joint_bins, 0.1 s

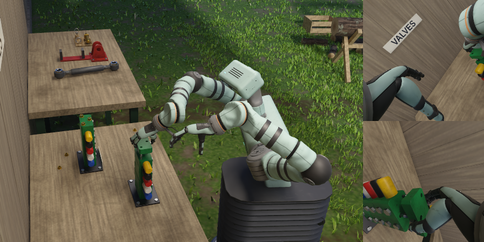R joints 139 15 -86 67 114 -113 91, 567 108 246, 13 -45 -88, 97 26 1, 51, tips 13 7 105, 21 70 105, 5 71 105. L joints 81 136 -24 118 136 -73 50, 421 363 399, 33 0 -94, -94 0 -33, 81, tips 13 11 103, 20 -88 105, 5 -90 105. Torso joints 121. Base. Camera 519 1482 1157, -6 -86 -51, -100 4 4

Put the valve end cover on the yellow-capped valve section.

127 128 128 129 127 129 129 114 128 128 128 128 128 128 128 128 128 128 128 128 128 128 128 128 255 128 128 128 128 128 128 128 128 128 128 128 128 128
